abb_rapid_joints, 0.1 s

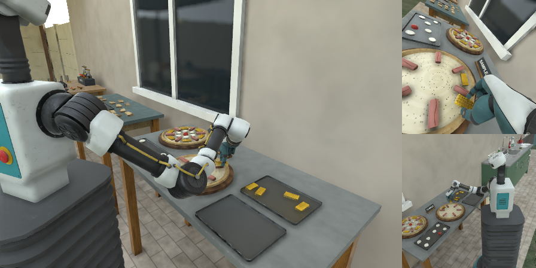R joints 26 42 88 63 -83 -22, 516 -410 83, -6 12 -99, 90 44 0, 12, tips 15 26 125, 15 63 126, 7 44 69, -10 41 61, -21 40 55. Torso joints 396. Base. Camera -414 -672 585, 87 34 -36, 37 -93 0
MoveAbsJ [26.1,41.9,87.5,63.3,-82.9,-22.3], vmax, fine, tool0;
g_MoveTo 12.3;
Set_thumb [15.1,25.9,124.6];
Set_index [15.2,62.7,125.7];
Set_middle [6.5,43.8,68.5];
Set_ring [-10.3,40.7,60.9];
Set_little [-21.5,40.3,54.9];
Set_torso [395.7];
Set_base [0.0,0.0,0.0];

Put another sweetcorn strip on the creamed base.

MoveAbsJ [30.4,32.1,87.7,54.5,-87.6,-22.3], vmax, fine, tool0;
g_MoveTo 0.0;
Set_thumb [15.2,30.4,123.8];
Set_index [15.4,58.6,124.7];
Set_middle [6.4,43.7,68.3];
Set_ring [-10.0,40.5,61.6];
Set_little [-21.0,40.3,54.7];
Set_base [0.0,0.2,0.0];
